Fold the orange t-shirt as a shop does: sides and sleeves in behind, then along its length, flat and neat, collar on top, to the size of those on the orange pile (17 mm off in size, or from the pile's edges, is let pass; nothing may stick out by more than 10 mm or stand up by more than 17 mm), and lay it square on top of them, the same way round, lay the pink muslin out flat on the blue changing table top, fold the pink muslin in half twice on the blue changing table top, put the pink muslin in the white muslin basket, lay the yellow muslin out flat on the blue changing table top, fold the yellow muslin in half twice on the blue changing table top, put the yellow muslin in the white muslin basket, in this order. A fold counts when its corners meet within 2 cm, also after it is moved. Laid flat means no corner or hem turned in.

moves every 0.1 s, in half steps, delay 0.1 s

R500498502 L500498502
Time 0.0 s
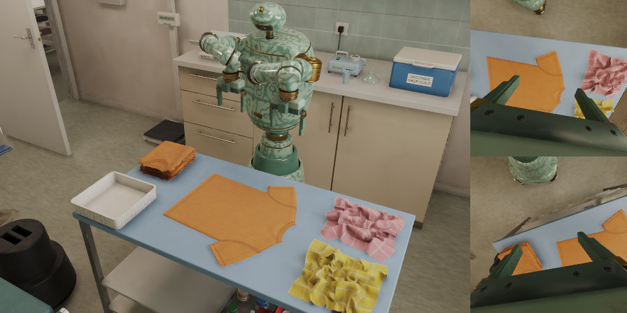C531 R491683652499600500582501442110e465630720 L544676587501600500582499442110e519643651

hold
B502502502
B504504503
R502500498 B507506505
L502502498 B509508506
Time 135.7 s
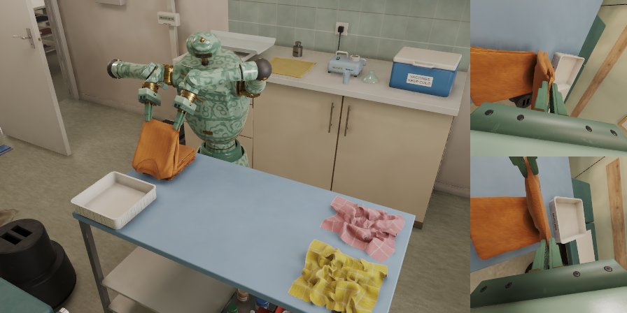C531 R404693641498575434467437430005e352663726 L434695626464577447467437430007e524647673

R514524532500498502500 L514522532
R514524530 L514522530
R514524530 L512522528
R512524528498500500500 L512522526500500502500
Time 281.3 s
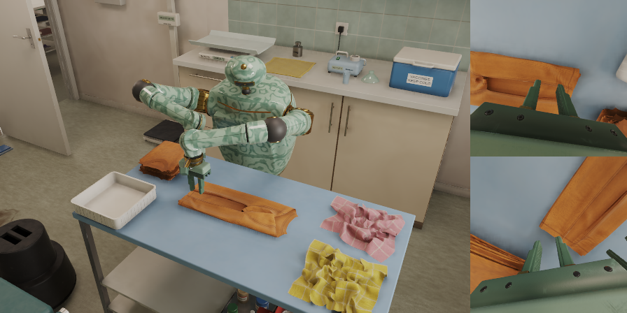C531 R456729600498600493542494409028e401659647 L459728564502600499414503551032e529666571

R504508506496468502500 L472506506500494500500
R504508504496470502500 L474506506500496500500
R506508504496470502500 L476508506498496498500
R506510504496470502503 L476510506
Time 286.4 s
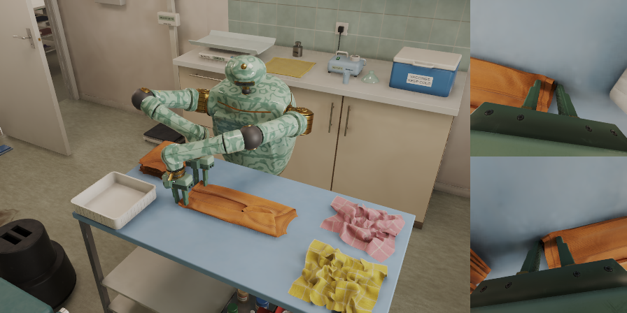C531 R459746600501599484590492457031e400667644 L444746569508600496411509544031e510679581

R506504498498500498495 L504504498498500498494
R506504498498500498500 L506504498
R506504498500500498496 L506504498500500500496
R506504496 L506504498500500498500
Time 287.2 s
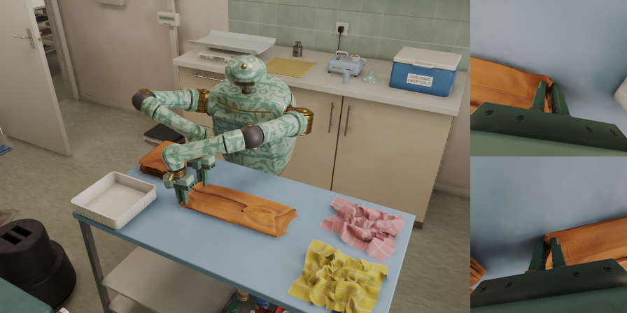C531 R461746599504598482590489458012e400668643 L445746568510599495411511544013e510678581

R506504498500500498497 L504506498498500498497
R506504498 L506504498
L506504496
R504504498498498500500
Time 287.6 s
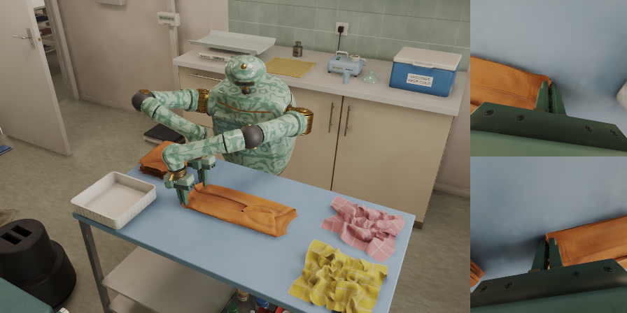C531 R462746599505598482590488457005e400668643 L446746568511599494411513544005e510678581

R504504498498498498500 L504504498498500498500
hold
hold
hold
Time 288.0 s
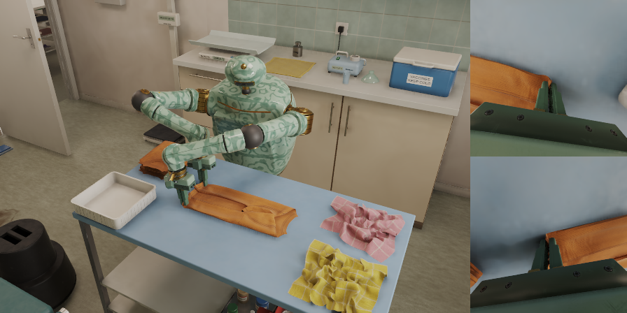C531 R462746599506598481590487458005e399669643 L446746567512599494411514544005e510678581

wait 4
R504492498500500502500 L504494498
R506480498502500502500 L506480498502500502500
R510468496502500502500 L508468496
R512460496502502504500 L510460496502500504500
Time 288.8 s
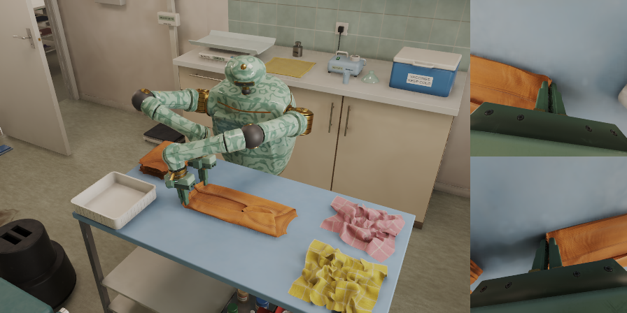C531 R463744598505598482590488458004e400667643 L447744567512599494411513544005e511677580

R512456496502502504500 L512456496
R514454494502500504500 L514452494502500504500
R518450492502500504500 L516450494502500504500
R522448492502500504500 L520448492504500504500
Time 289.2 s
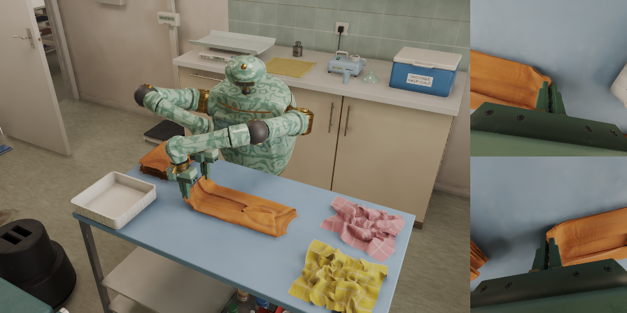C531 R465735597502599483590491457004e404661642 L449735566509599495411510544005e515671578

R524450490502500504500 L524448490504500504500
R524452488502500506500 L526450488502500506500
R528458488504502506500 L526456488502500506500
R530460488504502506500 L528460488504500504500
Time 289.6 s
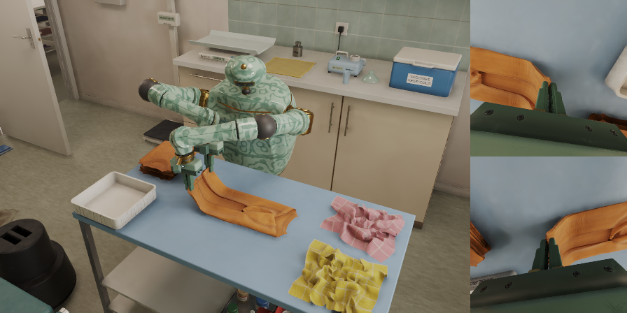C531 R470724595499599485590494457004e410655640 L454724563505600497410506544005e522664576

R528466488502500504500 L530466488504500504500
R528470488502500504500 L528470488502500504500
R526476488 L526474488502500504500
R522480490502500504500 L522480490
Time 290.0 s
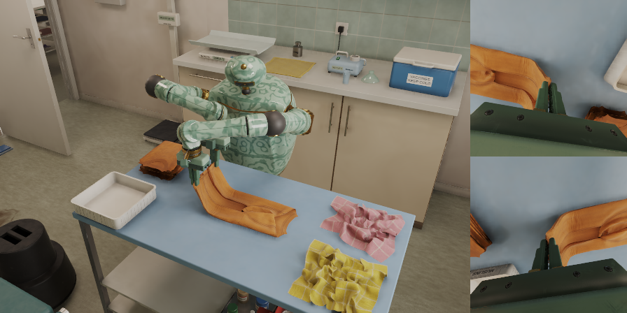C531 R476717592495599487590499456004e418650638 L460717561502600499410502544005e530660573

R512490496500500502500 L512488496
R504496500 L504496500
L500500502500500500500
L500500500
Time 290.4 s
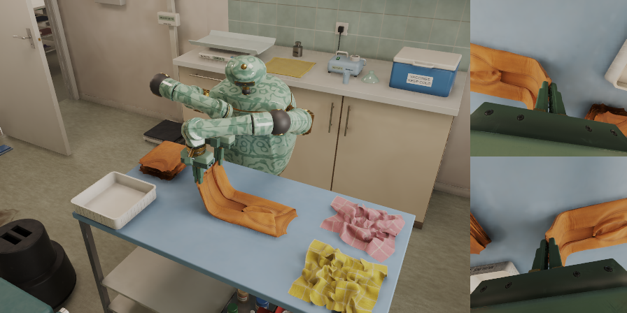C531 R479714591494599488590500456004e422649636 L463714559501600500410501544005e533659572

hold
hold
hold
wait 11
B500502500
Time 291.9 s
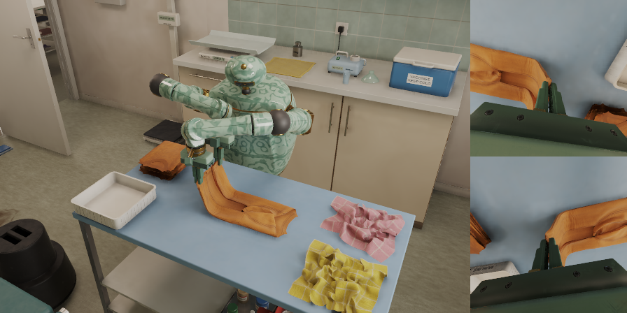C531 R479714591494599488590500456004e422649636 L463714559501600500410501544005e533659572

B500510500
B499522500
L506498498500500502500 B499535500
L506498500 B499546500
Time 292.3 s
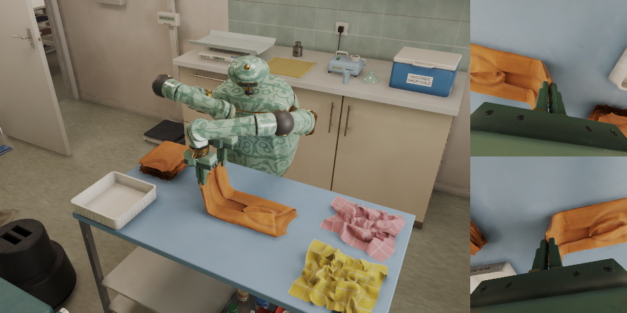C531 R486714587494599487590500456004e429649633 L470714556501600500410501544005e541659569

B499553500
B498557500
B498558501
B498555501
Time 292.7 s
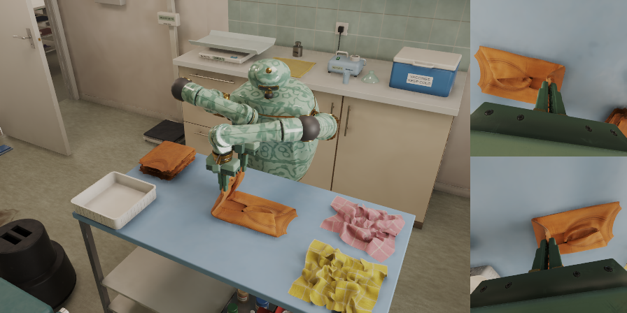C531 R505714578494599488590500456004e445649625 L489714547500600500410500544005e557659561

B499551500
B499542500
B499531500
B499519500
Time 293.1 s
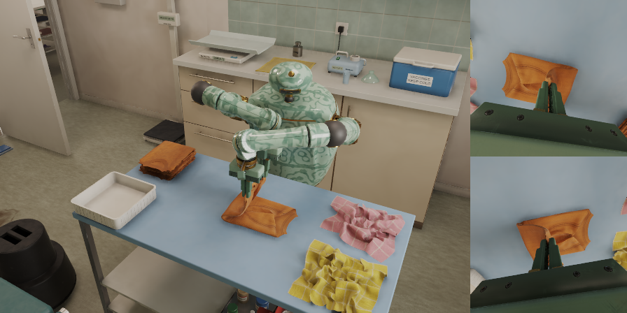C531 R524714569493599488590501456004e465649615 L508715537500600500410500544005e577659551

hold
hold
hold
hold
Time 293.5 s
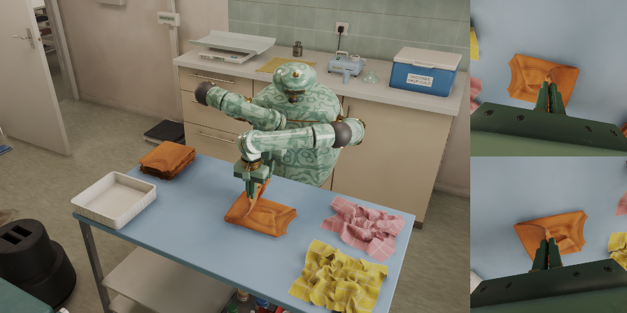C531 R526714568494599488590500456004e469649614 L510714537500600500410500544005e581659549

hold
hold
R508506498502500502500 L508506498502500502500
R516514494502500506500 L516514494502500506500
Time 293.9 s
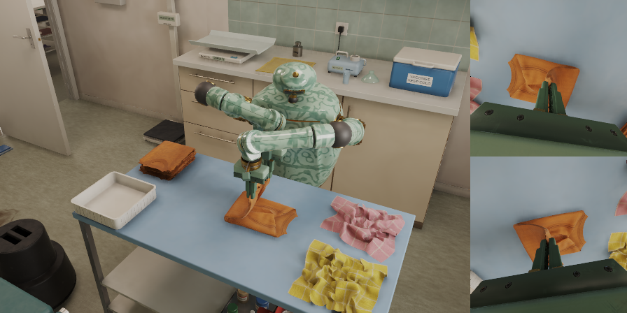C531 R527715568493599488590501456004e470649613 L510715536500600500410500544005e582659549

R524522490504502508500 L524520490504500508500
R528524490504502508500 L528524488504500508500
R528530488504502508500 L528530488504500510500
R530534488504500510500 L530532488506500510500
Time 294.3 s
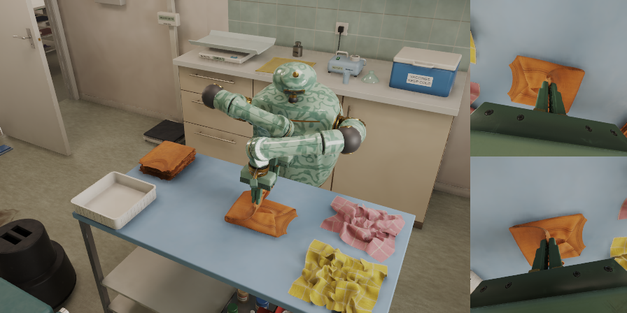C531 R531719566488599491589507455004e476650609 L515720534495600503411494544005e588662546

R528536488504500510500 L528534488506500510500
R526538490506502510500 L526538488506498512500
R524542490506502512500 L524542490506498512500
R524542490504502512500 L524542490506500512500
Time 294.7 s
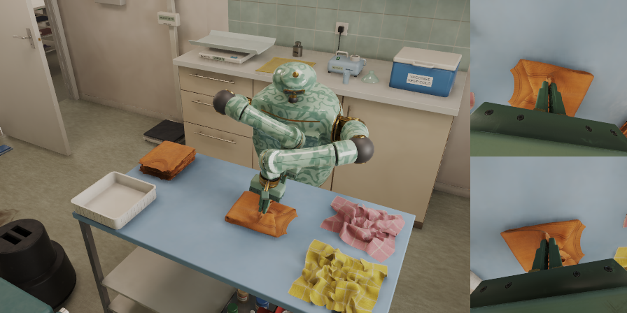C531 R537729563479598496588517455004e490655602 L521729531485599508411484543005e601670540

R520538492504502510500 L520540492504500510500
R516536496504502506500 L516534494504500508500
R512532498502500504500 L510530496502500506500
R508524498502500504500 L508524498502500504500
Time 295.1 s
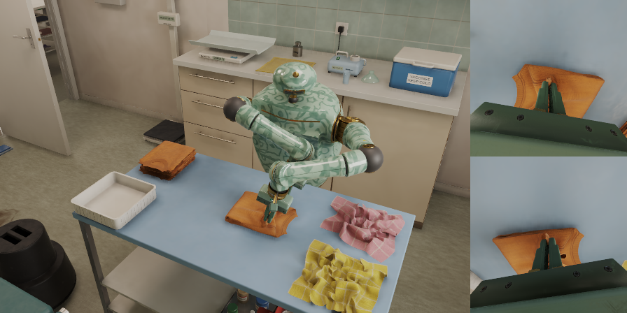C531 R541736561474597499586523454004e496658599 L525736530480597510412477543005e606675538

R504514498 L506514500
R502504500 L502504500
R500498502498500500500
R500498502
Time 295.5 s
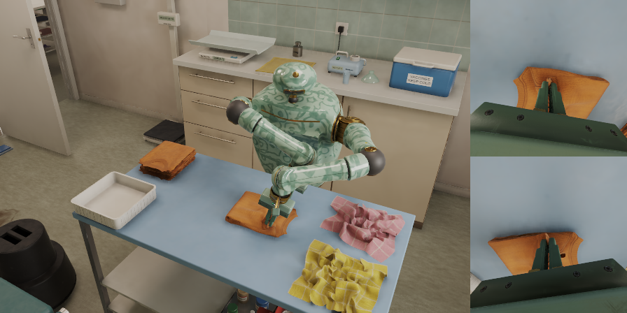C531 R542739561472596499586524454004e499661598 L526739529479597511413476542005e608678538

hold
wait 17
R496498502 L496498502 B500502500
R492498504 L492498504 B500504500
R488500506 L488498506 B500507500
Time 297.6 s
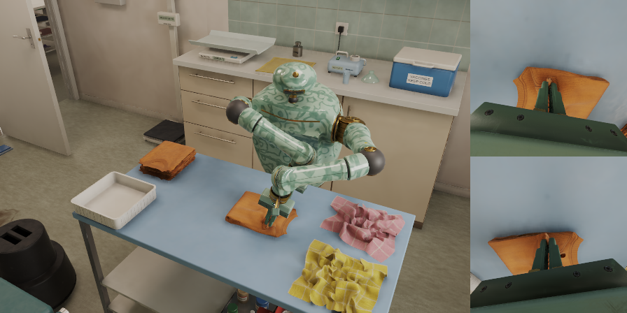C531 R541739561472596499586524454004e499661598 L525739529479597511413476542005e608678537

R486500510 L484500508 B499508500
R482498510 L480500512 B499510500
R478498512 L478498512 B500512500
R476500512 L476498512 B500514500
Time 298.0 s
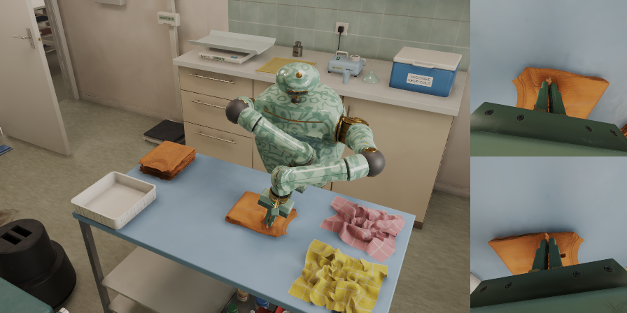C531 R541739561472596499586524454004e499660597 L525739530479597511413476542005e608678536

R474500512 L474500512 B499515500
R474498516 L474498514 B499515500
R472498518 L472496516 B499516500
R472500514 L472498514 B499516500
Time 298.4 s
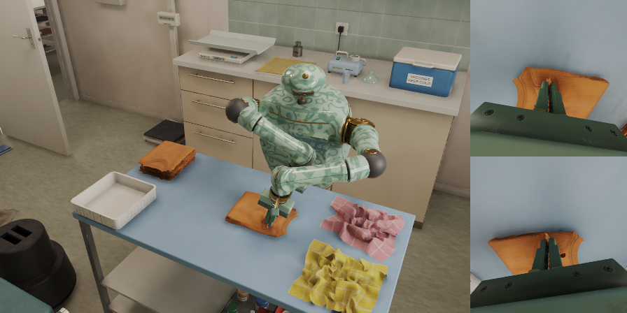C531 R541739561472596499586524454004e498658596 L525739530479597511413476542005e608678534

R474500512 L472500514500500502500 B500516500
R472498514 L472498514 B500515500
R474498514 L476498512 B499514500
R476498512 L478498514 B499513500
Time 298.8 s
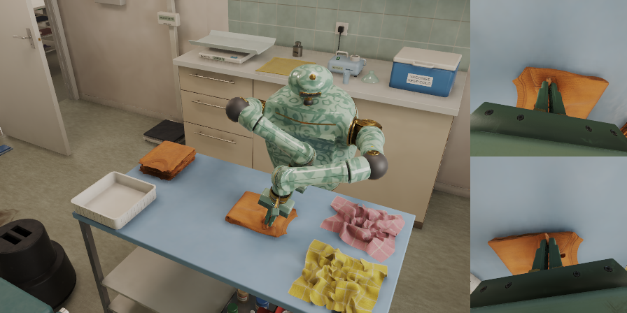C531 R541739561472596499586524454004e499657595 L525739529478597511413475542005e609678532

R482498510 L480498512 B500511500
R484500508 L484500508 B500509500
R486500508 L486500506 B500508500
R492498508 L492498506 B499505500
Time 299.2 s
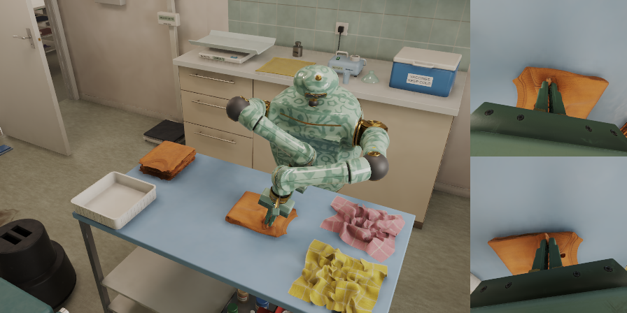C531 R541739561472596499586524454004e499656595 L525739529478597511413475542005e609679531

R496498504 L496498504 B499503500
hold
hold
hold
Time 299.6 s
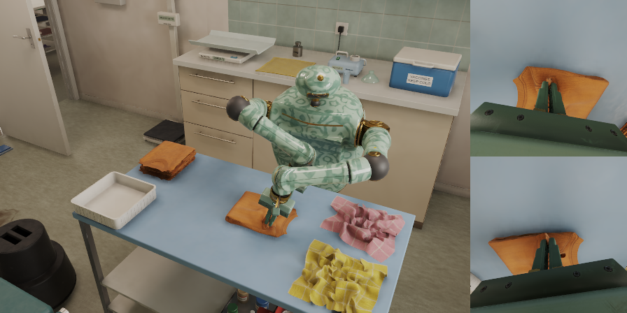C531 R542739561472596499586524454004e499656595 L526739530478597511413475542005e609679531

hold
hold
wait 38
R500498498502500506500 L500498498502500506500
R500498496506500510500 L498498496506498510500
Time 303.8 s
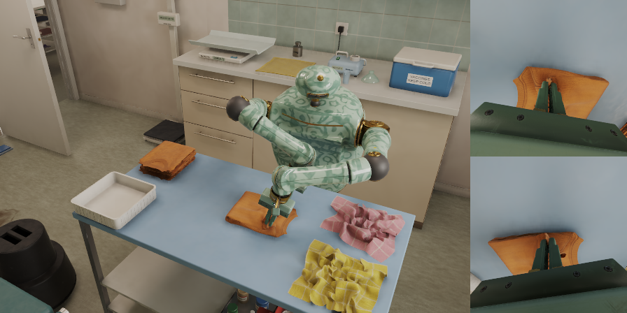C531 R541739561472596499586524454004e499656595 L525739529478597511413475542005e609679531

R500498494508500514500 L498498494508498514500
R498500494510502518500 L498498494510498518500
R500500494512502520500 L500498496510500520500
R502500496512502520500 L502498496510500522500
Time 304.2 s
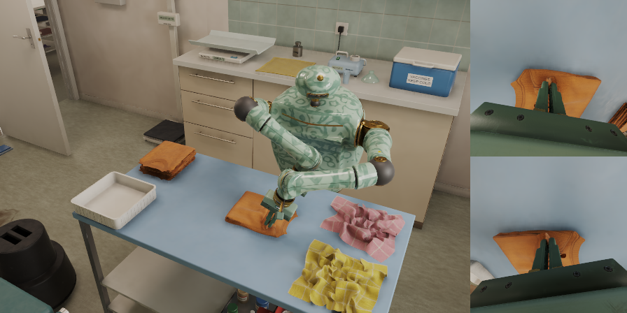C531 R541739560461592505582537456004e507655593 L525739528467593517416463539005e614682529

R502502498510502520500 L502502496510500520500
R500506498508502520500 L502504496510500518500
R502506498508502518500 L500504498510500516500
R502506500506502512500e530516490 L502504500508498514500
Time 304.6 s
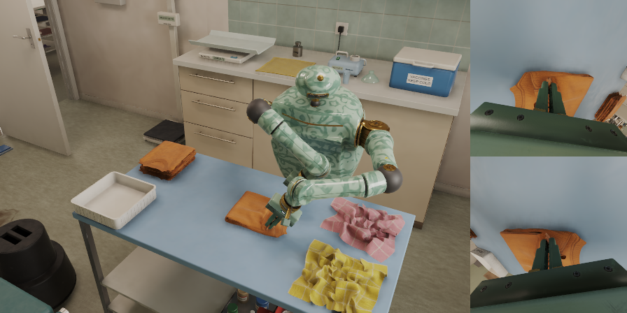C531 R541740559447584514574553458004e521657590 L525739527453585524423447536005e622690527

R500502500502502506500
R500500502500500502500 L500500500
hold
hold
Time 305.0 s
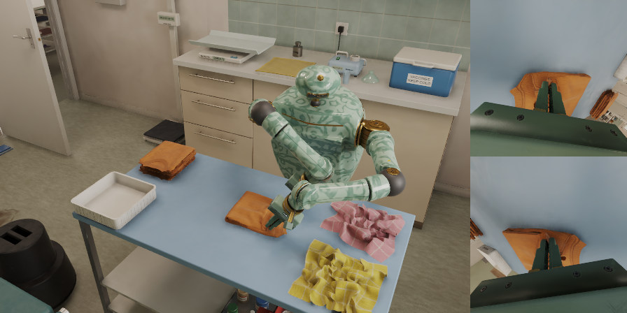C531 R542740559445582515572555458004e522659589 L525740527450583525424444535005e624692527

R500500500
R500500500500500500506 L500500502500500500506
Re490510496 L502498502498502498500
R502498500498500496507 L504498502498502496506
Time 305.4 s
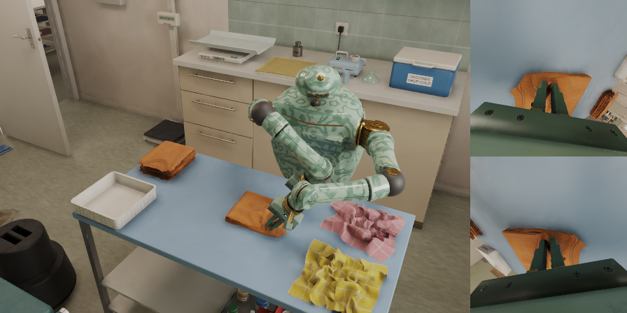C531 R542740558445582515572555458010e521659589 L526740527451583525424445535011e623692527

R504496500496500492500 L504498500496500492500
R508496498494498486500 L508498498492500486500
R510500496490496480500 L512498494488500480500
R514502494488496476500 L514500494488500476500
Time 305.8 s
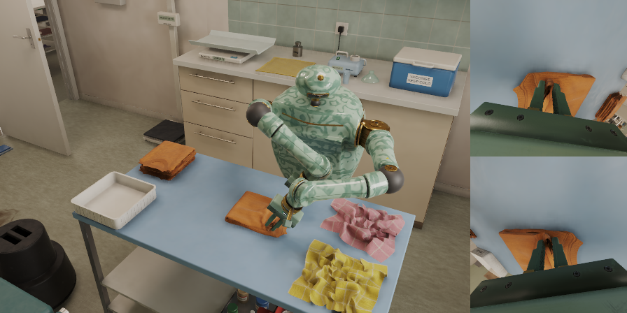C531 R543740558452587511576548457016e518659589 L527740527457588522421452537017e622689528

R516502492486496474500 L516502494486500472500
R520500492484496472500 L518502492486500472500
R520500492484496470500 L520502492484500472500
R520500490486496472500 L522500492484500472500
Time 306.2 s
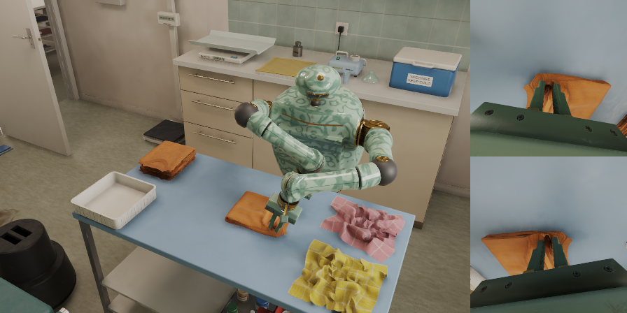C531 R547741556472596499586525456016e504661591 L531740525478597511412475541017e614680530

R520498490488496476500 L522498490486500474500
R522496492490496480503 L520494490490500478500
R520492490492498484500 L520490490492500482500
R518486492494498486505 L518484492492500486508
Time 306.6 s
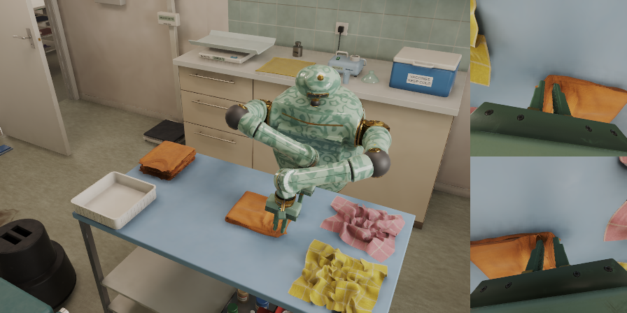C531 R551740554486599492590509457019e498663592 L535740522493600504410492543017e610675532

R514474494494498488500 L516476494494500490500
R510464496494498492510 L510464498496500492510
R502456500 L502456502
R498458504 L496456504
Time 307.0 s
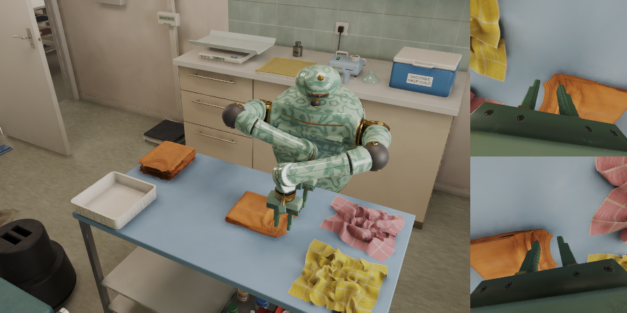C531 R553735552493599488591501458034e496662593 L537734521500600500410500543035e608670533

R498474504 L498474504
R500492502 L500492502
hold
hold
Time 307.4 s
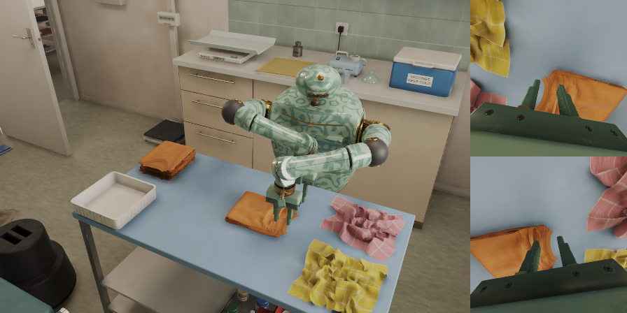C531 R553730553493599488591501458034e495659595 L537730521500600500410500543035e608667535

R500498512498500500505 L496498498510500496505
R498498520494500502510 L492500494518500492510
R498498524494500502500 L488502492522500490500
R498498524494508500504 L490500494522500490504
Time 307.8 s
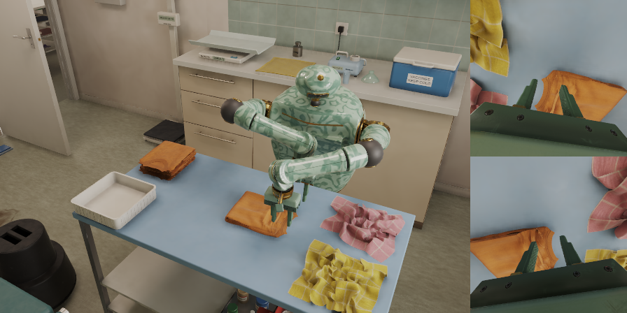C531 R553730555492599485591500458044e494659596 L536730520504600509409500542045e604668535

R500498516494544494500 L494496498514500494500
R502498506492582486500
R502498502492600482500
R500500502492604482500
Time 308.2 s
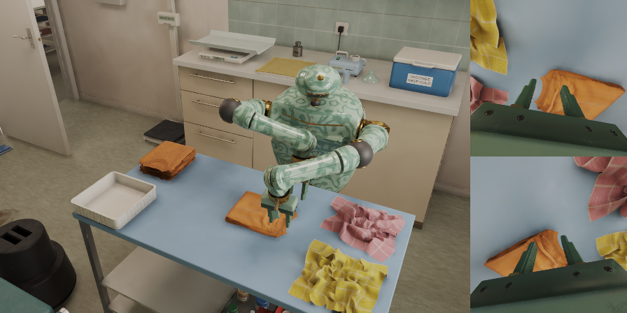C531 R553730558492598483566492426048e493659597 L535730520508598518409500542049e597671538

R500500502492604482500e494520494
R500498500492606482500
R500498500492606482500
R500500502492604482500
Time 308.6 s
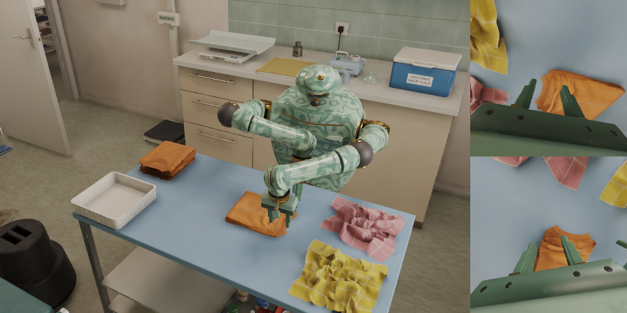C531 R552730558492598483485482403048e491663595 L535730520508598517409500542049e597671538

R500500502492606482500
R500500502492606482500
R502498500492604482500e492526494
R502500500492604482500
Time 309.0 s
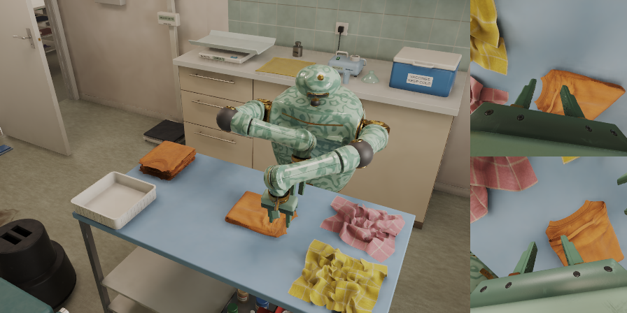C531 R552730558492598483426483435048e490666595 L535730520508598517409500542049e597671538

R500500500492606482500
R500498502492604484500
R500498502492604484500
R500500502492598484500 L500500502
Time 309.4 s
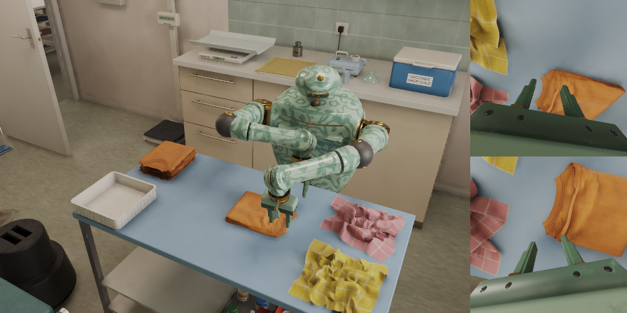C531 R552730558492598483401495516048e489673593 L535729520508598517409500542049e597671538

R498504500496562492500 L498504502502500502500
R494508498500526500500 L496508504502500504500
R492512498502504506500 L496512506502498506500
R492516498502500506500 L496514508502498506500
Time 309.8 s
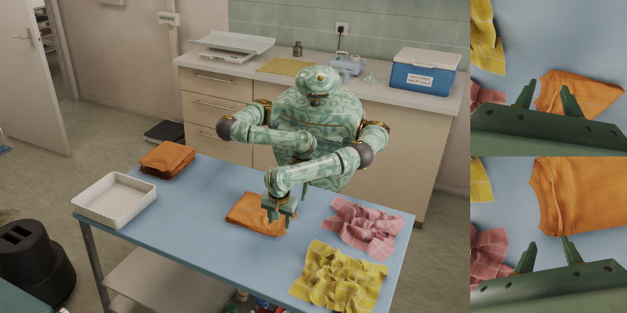C531 R551731557490598484410498544048e489675592 L534731520506598518409497542049e598672537

R490516498504500508500 L496516506504498508500
R490516498504502508500 L496516506504498508500
R492514496502502506500 L496514506504500508500
R494510498502500504500 L496510506502500506500
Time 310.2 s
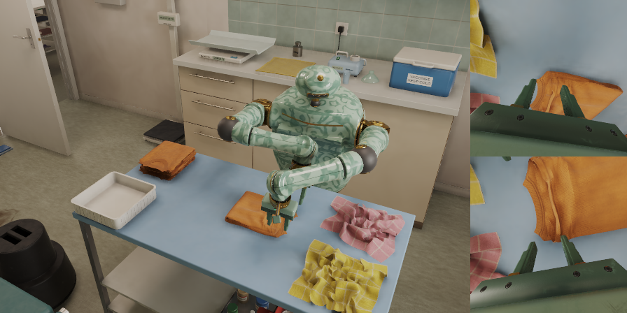C531 R549735557484598487411492544048e491675591 L533735521500598521409492541049e600674535

R496504500502500504500
hold
hold
R500508502500500504506 L500508502502498504500
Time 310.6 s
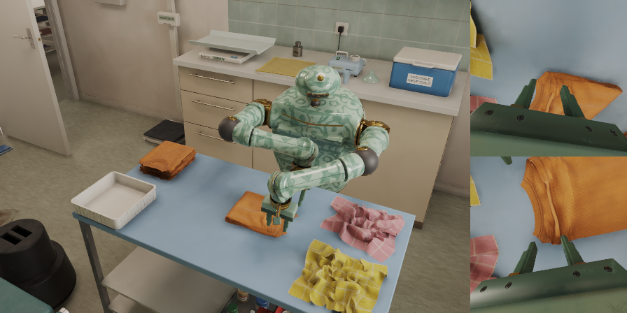C531 R549736556482598488411490544048e492675591 L533736522498598521409490541049e601676535

R502518500502500506500 L500516504504498506500
R502524500502500506500 L502522502
R502522500 L502522502
R500520502 L500520502
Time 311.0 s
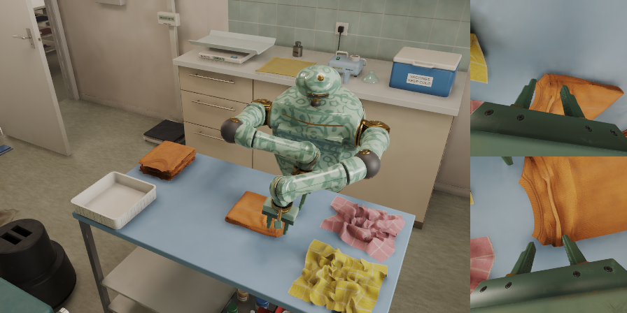C531 R549740556479597489411486544054e494676590 L533739522496597523409486540049e603678533

R500518502 L500518500
R500516502 L500516500
R500512500 L500512502
hold
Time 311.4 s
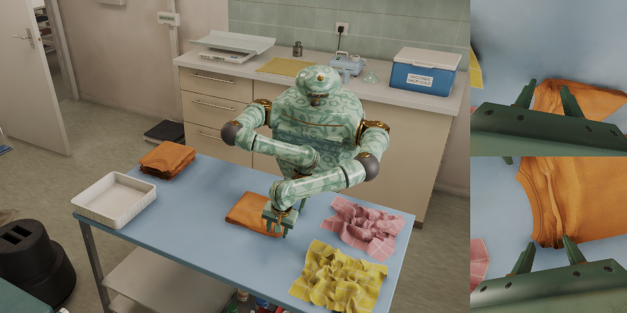C531 R549744556479597489411486544054e494679589 L532743522496597523409486540049e603680533

hold
hold
hold
R500502502 L502500502
L502504502
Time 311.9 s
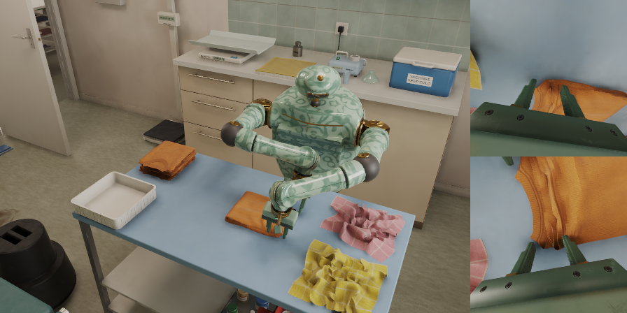C531 R549744556479597489411486544054e494679589 L533744522496597523409486540049e603681533

R500504500 L500506502
R500504500 L500504502
R500504500 L500504502
R500504500 L500506502
